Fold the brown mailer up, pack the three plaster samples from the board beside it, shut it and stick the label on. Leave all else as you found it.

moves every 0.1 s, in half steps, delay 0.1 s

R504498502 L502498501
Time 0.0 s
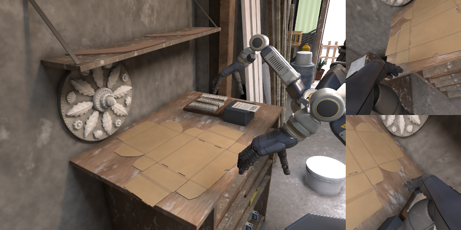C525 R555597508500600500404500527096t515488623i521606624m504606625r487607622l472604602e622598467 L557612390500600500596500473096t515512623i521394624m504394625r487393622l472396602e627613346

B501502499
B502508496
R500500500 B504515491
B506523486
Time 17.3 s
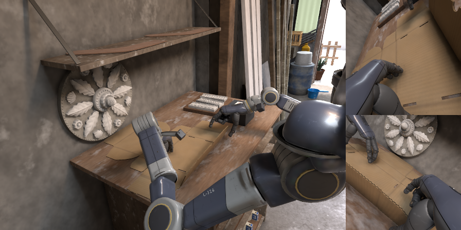C525 R543630481459591494412462527051t515502625i515592625m506544574r490540567l479539560e655626462 L485637443499600504473504404096t515513623i521394624m504394625r487393622l472396602e493612346

R464502519494496498500
R428500537486492496500
R413496530477492492500 Lm498516503
R414492513473492486500
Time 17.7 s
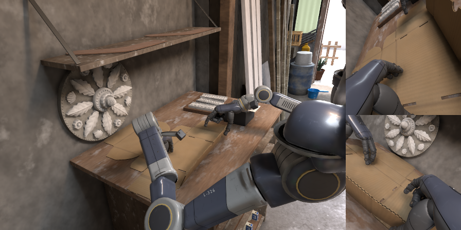C525 R534629486461591485410466526052t515501624i515592625m506544574r490540567l479539560e644620474 L485637443499600504473504404096t515513623i521394624m504394625r487393622l472396602e493612346

R420494490479498478500e416440560
R426500469486506472500t501502500e416440549 Lt507486504
R441508449494512467500t501503500e420448534 Lm498515503
R458514434503512467500e428454521
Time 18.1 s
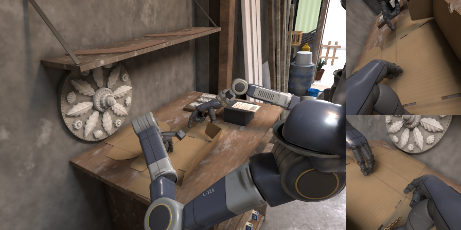C525 R517629480481594472406491532052t514501624i515592625m506544574r490540567l479539560e625607485 L485637443499600505473504404096t515512623i521394624m504394625r487393622l472396602e493612346

R484518426511510474500t502503500
R502518429517508481500
R505512457513506490500 Lm498514502
R496504490505500498500t502500500
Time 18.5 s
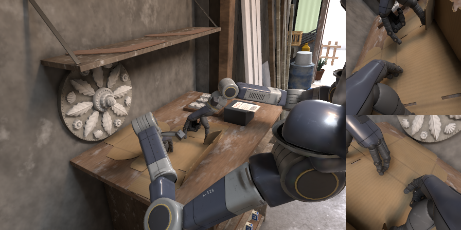C525 R516632467494598481407501536049t514504624i515592625m506544574r490540567l479539560e617602486 L485637443499600504473504404096t515512623i521394624m504394625r487393622l472396602e493612346

R469496528504490502500t502499500
R440490553507482503500t501500499i500496497
R434486563511476505500t501506494i501487484e457468504 Lt507486503
R444484565513474505500t500511485i501488483e464468504 Lm498514503
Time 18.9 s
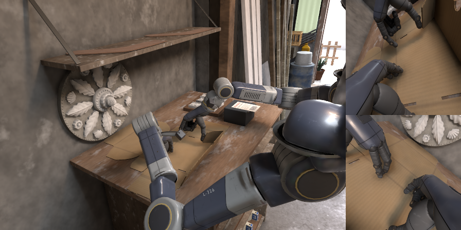C525 R506630476494599486403498525043t517506623i515584620m506544574r490540567l479539560e610598487 L485637443499600504473504404096t515513623i521394624m504394625r487393622l472396602e493612346

R465482561515474506500t500511491i500496498r500500499 Lt506486503
R484484554515474506500t499511495i500493501m500500497r500500497l500500498
R495484552516472509500t499501494i500499496m500500499r500500499l500500499
R502486546514474508500t500503497i501496496
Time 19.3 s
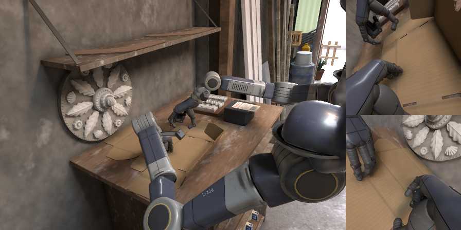C525 R502626489491600496400491504025t516519611i516575612m506544573r490540565l479539559e607595487 L485637443499600504473503404096t516513623i521394624m504394625r487393622l472396602e492612346

R503492529509484504500t500508497i501493498m500500498r500501498l500501498
R500500511t500498500i500501499m500500501r500500501l500500501 Lt506485504
Rt500501499i501498497m500500499r500500499l500500499 Lm498513503
Rt500493498i499507497m500500502r500500502l500500502
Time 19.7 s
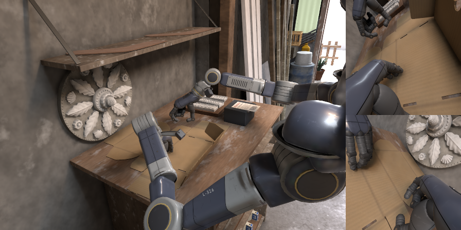C525 R502624493489599499401489496024t516520609i516574609m506544573r490540565l479539559e608594487 L485637443499600504473504404096t515513623i521394624m504394625r487393622l472396602e492612346

Rl500500501
hold
Ri500501500
R508508508504496502500 L498532495m498513504
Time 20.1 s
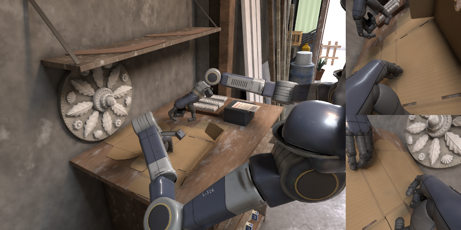C525 R502625493489599499401489496030t516516607i516579607m506544574r490540566l479539559e608594487 L485637443499600504473503404096t515512623i521394624m504394625r487393622l472396602e492612346

R519514517508490501500 L501522498e497494501
R524518521510488502500 L504518495492502499500t505486503e497494501
R526518520510490502500 L509520489492510499500t503489502
R527516518509490504500 L513522484494516499500t501493502m499511502
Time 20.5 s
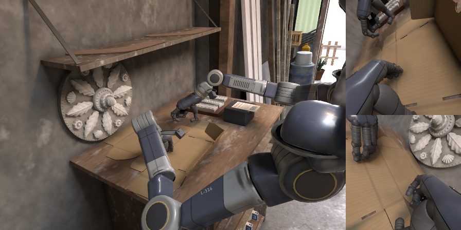C525 R507628497488599506401488488030t516516607i516578607m506544574r490541566l479539560e613597488 L485636443500600503470503405096t519506625i521394624m501395627r487393622l472396602e492611346

R527514518511488505500 L514522482494518499500t500495501m501511501
R527514518512488503500 L517522481494518499500t500497501m501510501
R527516518510490502500e523506501 L514524482494518499500t501500500m502508500
R527518518510490502500 L508534486494510498500t501503499
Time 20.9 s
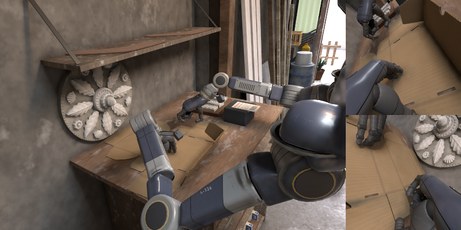C525 R512631501484598512403487479030t516516607i516578607m506544574r490541566l479539560e620600488 L487636441499600503459502409091t516503626i521394624m499398627r486394622l472396602e491610347

R525516517510490502500 L501546492494500498500t501505499m503504501
R513510510506494501500 L499548491t501506498m503502501
R501506503 Lt502505498m503499501
L497548488t502506498m504497501
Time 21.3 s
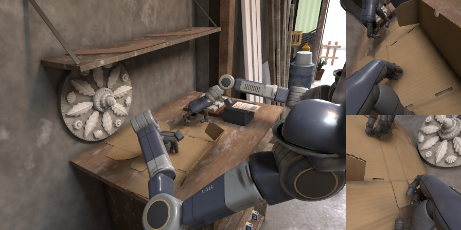C525 R517633504482597516404487473030t516516607i516578607m506544574r490541566l479539560e623602487 L488636442498600503458502409093t515506625i521394624m501402625r487393622l472396602e492610347

Lt502507498m504495501
Lt502508498m505495502
Lt501508497m505493501
R498498499 Lm505493502
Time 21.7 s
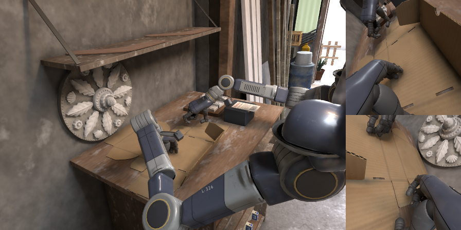C525 R517634504483597516404487473030t516516607i516578607m506544574r490541566l479539560e622602487 L487637441499600504458503409096t516511623i521394624m503400624r487393622l472396602e492611347

R498498499 Lt502503499m505493502
Lt500499500m505493502
Lt502498501m504492502
Lt499497501m504491502
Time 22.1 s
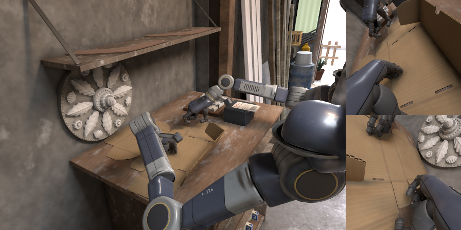C525 R517633504483597516404487473030t516516607i516578607m506544574r490541566l479539560e622602487 L487637441499600505459504409096t516512622i521394624m504398625r487393622l472396602e492611346

Lt502497501m504491502
Lt501497501m503493501
Lt504497501m502495501
hold
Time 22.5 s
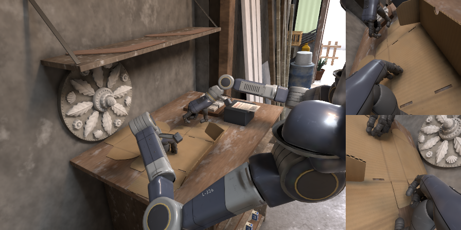C525 R517633504483597516404487473030t516516607i516578607m506544574r490541566l479539560e622602487 L487637441499600505458504409096t515512622i521394624m506389625r487393622l472396602e492611346

Lt502496501m500500501
Lt504496501m500502501
Lm499504502
R497500501t499498503i499503504 Lt503495501m499507502
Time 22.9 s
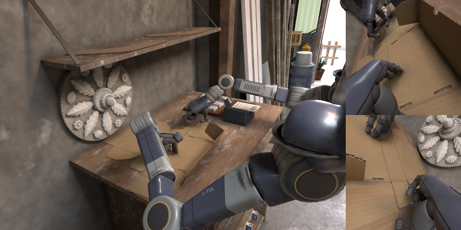C525 R517633504483597516404487474030t516516607i516578607m506544574r490541566l479539560e623602487 L488637441499600503458503409096t514514621i521394624m506385624r487393622l472396602e492611347

R485498509497498503500t499493510i499510515 L499538491m499509503
R468494519491498507500t500488516i500513517 L499534493t505495501m498511503
R460492522486498507500t498491513i500509511 L498530495t504495501m498514503
R459492524485496509500t500495506 L498526495t505494502m498516504
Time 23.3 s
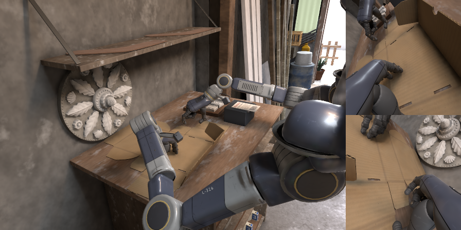C525 R511632507479597510405482473049t515504623i515592625m506544574r490541566l479539560e617601487 L488637441499600502457502410096t515514621i521394624m506384624r487393622l472396602e492610347

R464494524487496510500t502498502 L498522495t506495501m497518503
R469498522488498508500t501498500i500499500 L498518495t503494501m497519503
R479506513493498506500 L498514495m497520503
R490516504t499499500 L498510495m498520503
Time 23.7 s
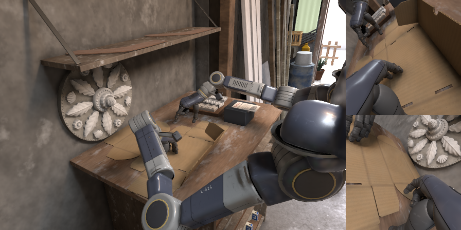C525 R504632512473596501407474473050t515502624i515592625m506544574r490541566l479539560e608600485 L487637441500600502456502410096t518512622i521394624m504389624r487393622l472396602e492610348

R498522499 L497506497m498519503
R504524495500502500500 L495504496t500498501
R517520492e520512500 Lt498501501
R527520488500504500500e534518502 L496506494t497503501
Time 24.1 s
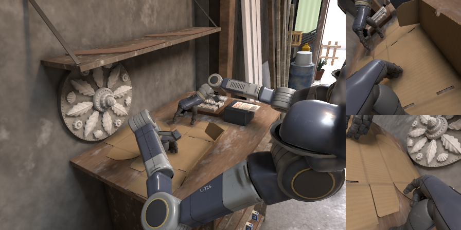C525 R505634511473596502407474473047t511505624i515591625m506544574r490541566l479539560e610602485 L487636442500600502457502410096t518509623i521394624m502401626r487393622l472396602e491610348

R535520484t504496500e542524498 Lt497503500m501506501
R538518482498504499500t507493500 Lm501504501
R538516482496506498500t509489500 Lm501502501
R538516482496506500500t511487500 Lm501501501
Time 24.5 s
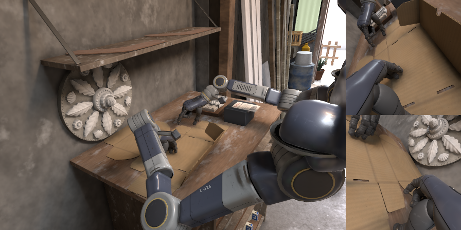C525 R512635508473596503406474476042t509511624i515591625m506544574r490541566l479539560e619605485 L487636441500600502457502410096t515512623i521394624m504401626r487393622l472396602e491610348

R536516481497506501500t512485500 Lm500499501
R536516481498506499500t512484499 Lm499497500
R536518481496506498500t513483499 Lm499496500
R536518481496506498500t509487499i500498499 Lm498495500
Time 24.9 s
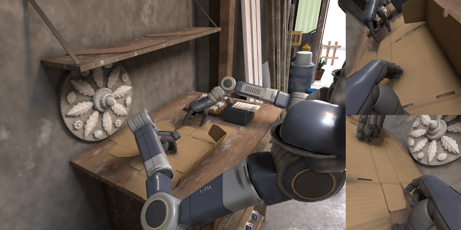C525 R518634505472596504406474480045t512508625i515591625m506544574r490541566l479539560e627609484 L487636441500600502457502410096t515512623i521394624m505399626r487393622l472396602e491610348

R523504488t505499495i500490487 L501510498m498495500
R504488500t504506486i501488482e502490505 L501512498m498495500
R493484506500502500500t502511488i501493493 L499516497
R492494503505500498500t499511495i501494501m500500498r500500498l500500499 L499518497m498495500
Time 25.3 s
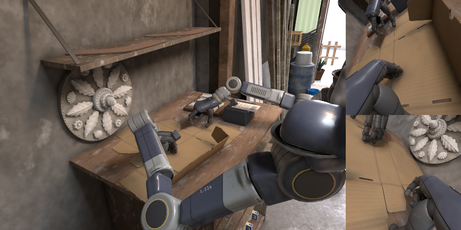C525 R521632504474596504405475482033t517513614i516579611m506544574r490541566l479539560e629608484 L487637441500600503457503410096t515512623i521394624m505397626r487393622l472396602e492610348

R494506499507498494500t498500497i500500498m500500501r499500500l501500500 L499522497m498494500
R493508501509498495500t499501498i500499498m500499500 L501524498m498494500
R494508504509498495500t500508496i500493497m500500498r500500498l500500498 L501528498m498493500
R495508502507498494500t501515495i502486496m500500497l500500497 L501530498
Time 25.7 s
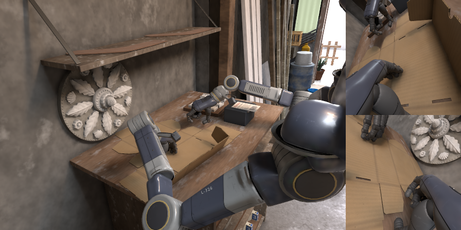C525 R519633505477597510404480479026t515518611i516575611m506543573r490540565l479539559e627606485 L487637441500600504457504410096t515513623i521394624m505397625r487393622l472396602e492611347

R493510501507496494500t501512497i502489497m500500497r500500497 L499534497m498492500
R491510501507496494500t500494498i499506498m500500503r500500502l500500502 L499536497m497491500
R492508503507498494500t500487499i499513499m500500503r500500502l500500502 L499540497m497490500
R492508503509498495500i499511499r500500502 L499544497
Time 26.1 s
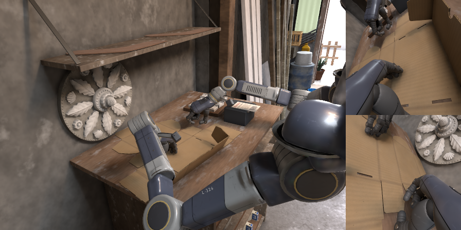C525 R518635505481597514404485476022t516521607i516574608m506543574r490540565l478539559e624604486 L487637441500600504457504410096t515513623i521394624m504396625r487393622l472396602e492611347

R495508502506498496500r500500501l501500501 Lt500498500m497489499
R496504500 Lm498491500
Lt500496501
Lm499496501
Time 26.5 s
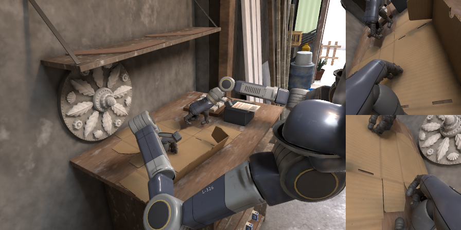C525 R518636505483597517404487474030t516516607i516578607m506543574r490540566l479539559e623604486 L487637442499600503457503410096t515515622i521394624m503388624r487393622l472396602e492611348

Lt500494501m499499501
Lt500493502m500502502
R499502502 Lt500492502m500505503
Lt500491502m500507503
Lm500508503
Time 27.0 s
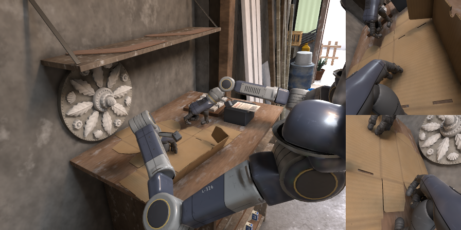C525 R518636505483597517404487474030t516516607i516578607m506543574r490540566l479539559e623604486 L487637442499600503458502409096t516515622i521394624m503385624r487393622l472396602e492610348

R497502501 Lt499492502m501510503
Lm501512504
Lm501514504
Lm501516504
Li499501500m501517504
Lm501519504
Lt498492502m502520504
Lm502521504
Li500502500m502522504
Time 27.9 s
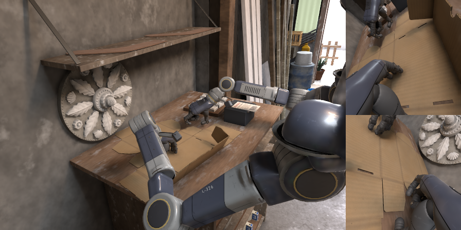C525 R518636506483597517404487474030t516516607i516578607m506543574r490540566l479539559e623604486 L487637442500600503458503409096t516517621i521395624m503387624r487393622l472396602e492611348

Li500503501m502524504
R488508503500502500500 Lm502525504
R475518509 Lt497491502i500504501m502526504
R475526507500502500500 Li500505501m502527504
R488530502 Lm502528504
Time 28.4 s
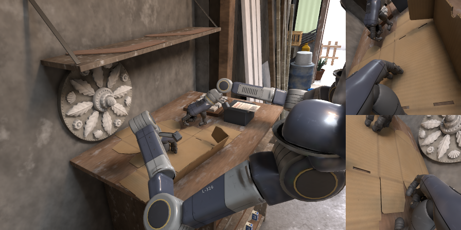C525 R514639507483597517404487476030t516516607i516578607m506543574r490540566l479539559e620604486 L487637442500600504458503409096t516517621i521398625m503388624r487393622l472396602e492611348

R496522498 Li500505502m502529504
Li500506502m502530503
R493514495 Lt497491502i500506502m502530503
R486514487e496500500 Li500506501m502529502
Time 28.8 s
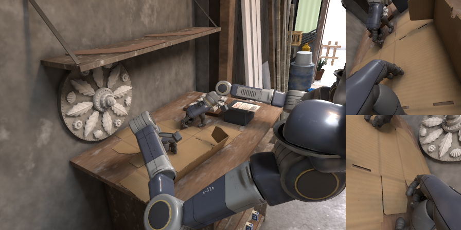C525 R514641507483597517404487476030t515516607i516578607m506543574r490540566l479539559e619605485 L487637442500600505458504409096t515516621i521401626m504393625r487393622l472396602e492611348

R481514483 Le500502496
R480512481 Li500503501
R483502484 Li500504501m502523502
R483488484t504500500 Li500502500m502521502
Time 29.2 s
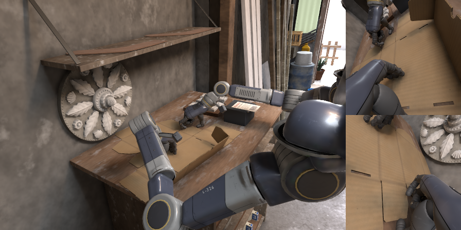C525 R512640505484597517404488476032t513513608i516578607m506543574r490540566l479539559e618604486 L487637443500600505458505409096t515516621i521404627m504400625r487393622l472396602e492610347

R483472484t505501500 Li500500499m502518502
R481462479t506503499 Li500499500m502516503
R476458470 Li500498500m502514503
R466456462t507506497 Li500499500m502513503
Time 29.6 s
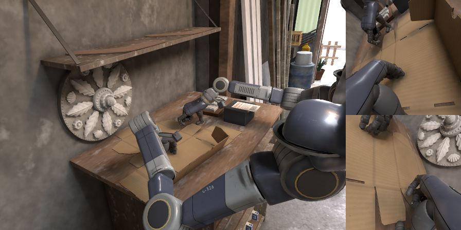C525 R510632503483597518404488476034t512512609i516578607m506543574r490540566l479539559e616601487 L487637442500600505458505409096t515515622i521403627m504400626r487393622l472396602e492610347

R453466447e465472505 Lm502512503
R439480433t507506496 Lm502510503
R435506429 Li500496499m502508503
R435536433t507502498 Li500493498m502505503
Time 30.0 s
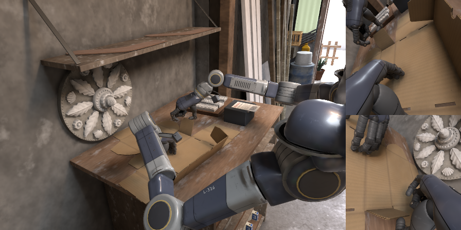C525 R499627491483597517404488475027t519519606i516578607m506543574r490540566l479539559e607596487 L487637442500600505459505409096t515513622i521402626m504402626r487393622l472396602e492610347

R449542452t502500499 Li500493498m502504503
R464558463 Li500495499m501503503
R477546477t500498500e485512489 Lm500502502
Rt499497500e494500498 Lm500501502
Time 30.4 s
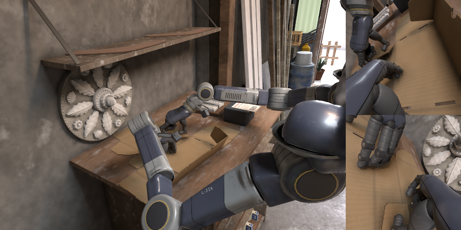C525 R491637483483597517404487476027t521519606i516578607m506543574r490540566l479539559e601600483 L486637442500600505459504409096t515512623i521394624m505401626r487393622l472396602e491610347

R500470504t498496500 Lm500499502
R509424510t497496500 Lm500498502
R525410517t497497500 Lm500496502
R546420524t497499500e536468524 Lm500495501
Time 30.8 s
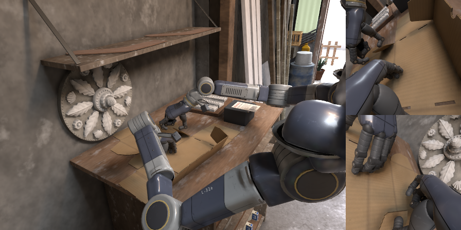C525 R494624484483597517404487476030t518516607i516578607m506543574r490540566l479539559e602594486 L487637442500600505458504409096t515511623i521394624m505400626r487393622l472396602e491610347

R570448530e561480526 Lm500494501
R591478532t499500500 Lm500493501
R601496534499498497500 Lm500491501
R602502535 Lm500490501
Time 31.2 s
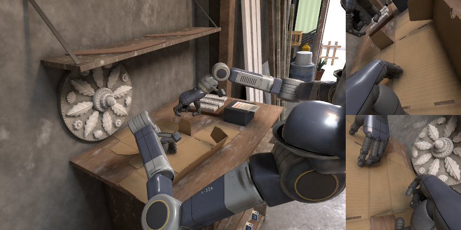C525 R516616492483597517404487475030t516516607i516578607m506543574r490540566l479539559e619594490 L486637441500600504458504409096t515511623i521394624m504400626r487393622l472396602e491610347

R601514534498498499500e594526494 Lm500489501
R596530534e591534485 Lm500488500
R590548534499498497500e582540476 Lm500487500
R582562533501496498500e575546467 Lm500486499
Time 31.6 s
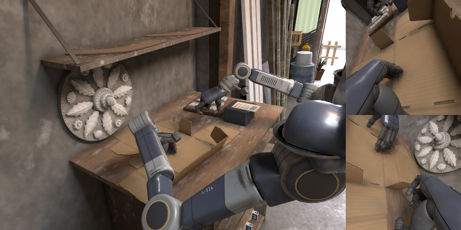C525 R538624498482597517404487474030t516516607i516578607m506543574r490540566l479539559e639602486 L486637441499600504458504409096t515510623i521394624m504399626r487393622l472396602e491610347

R574572530e567548461 Lt498497500m500485499
R569576527498498499500e557546457 Lm500484499
R548570520 Lm500483499
R519560510 Lm500483498
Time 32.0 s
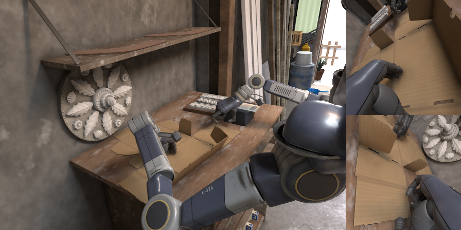C525 R550637502482597516405487473030t516516607i516578607m506543574r490540566l479539559e651612477 L487637441499600504458503409096t514511623i521394624m504392626r487393622l472396602e491610347

R501542503 Lt499496501m500489498
Lm500495499
Lm500498500
R495514502 Lt501494501m500501501
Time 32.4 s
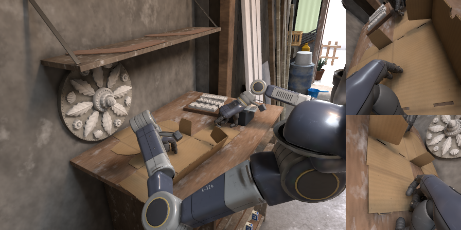C525 R551641503482597517405487473029t515517607i516578607m506543574r490540566l479539559e652614475 L487637442499600501458501409096t513513622i521394624m504380623r487393622l472396602e491609348

Lm500504502
R495514502t502498501 Lt502494501m500507503
Lm500510503
R495514502 Lm500513503
Rt502498501 Lt503495501i501501500m500515504
Rt502497501 Lm501517504
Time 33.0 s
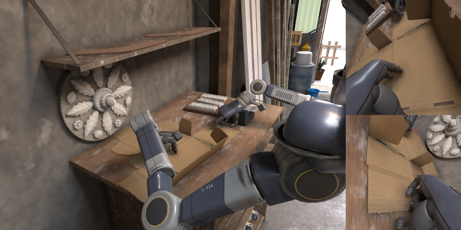C525 R551641503483597517405488473029t516516607i516578607m506543574r490540566l479539559e652613476 L487637442499600501457501410096t514513622i521394624m504380623r487393622l472396602e491609348

Lm501520504
Lt503494502m501522505
R492516499 L499540493i501502501m500525504
R485516494500498500500 L500540496m500526504
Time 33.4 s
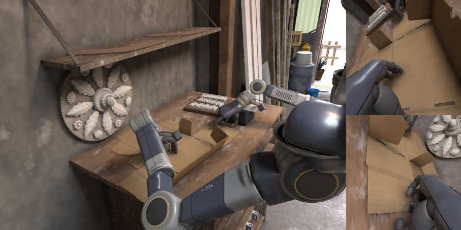C525 R551640503483597517405488473030t516515607i516578607m506543574r490540566l479539559e651613476 L487637442499600502457502410096t514515622i521395624m504385623r487393622l472396602e491609348

R480516491 L502540496m501526503
R475516487497496501500 L503540497i501499499m501525503
R479510489497496503500 Lt504492502m501524503
R486502492497498507500t502500500 Li501500500m501523503
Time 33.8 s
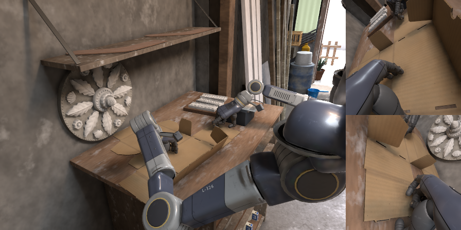C525 R548640501482597516405488470032t515514608i516578607m506543574r490540566l479539559e649613477 L488637443499600504457503410096t514517621i522396624m504392623r487393622l472396602e492610348

R491492496495500511500
R490482493493500512500 Li499503501m501523504
R487472490489500515500t502502499e504504495 Li499503501
R485466485488500519500 Li499503501
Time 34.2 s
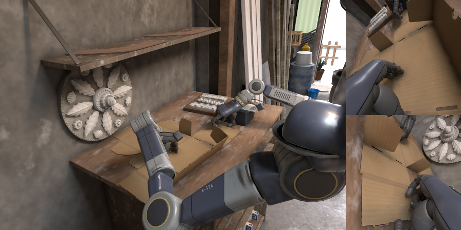C525 R547636500473596511407477472034t516512608i516578607m506543574r490540566l479539559e650615475 L488637443499600504457504410096t515516621i521399625m504394624r487393622l472396602e492610348

R481464479487498521500t502504498 L500542489i499503501
R475464472485496520500t503505498 Li499503501m501521504
R468466467482496521500t503505498 Li499503501m501520504
R463466460482494523500t504506498 L497544488
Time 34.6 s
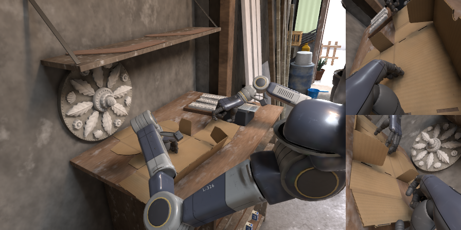C525 R544627497458591501412460473031t514514607i516578607m506543574r490540566l479539559e650618473 L488637444499600505457505410096t515515622i520403627m503399626r487393622l472396602e492610348

R458470456481490520500 Lt503492502m502516503
R455474453480486516500 L498546488i500499499m502514503
R458464456483486510500t502501499e472496514 L497546488i501494498m502513502
R458456452487482505500e467480527 L497546486i501492498m502513502
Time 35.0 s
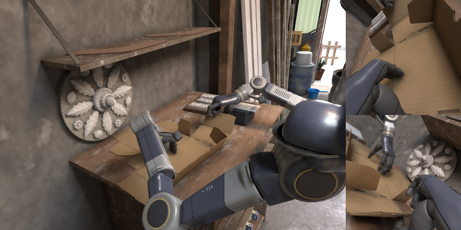C525 R536620488450586487419449471029t516516607i516578607m506543574r490541566l479539559e645619474 L488637443500600505458504410096t516513622i520401626m504398626r487393622l472396602e492610348

R449458441488478502500t503502499e454474531 Li501493498m502512502
R442460436492478499500 L497546486
R439466435496482498500 L496546485t501494502m502511503
R436476431496486498500r500499501 Li500497499m502510502
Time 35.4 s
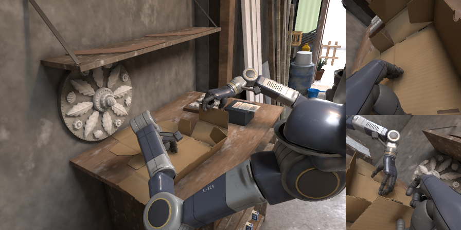C525 R527608476453585477425447459032t514515607i516578607m506546575r490541566l479539560e635612481 L488637443499600505458504409096t516513622i521398625m503397626r487393622l472396602e492610348

R434486431495488496500t506504498m500498499r500498501e445480516
R435490433498490495500e445474516 L495546487m503510502
R447468445502496490500t505503498m500497499 Lt501496500
R463436460507500483500m500497498r500501500 Lm502510502
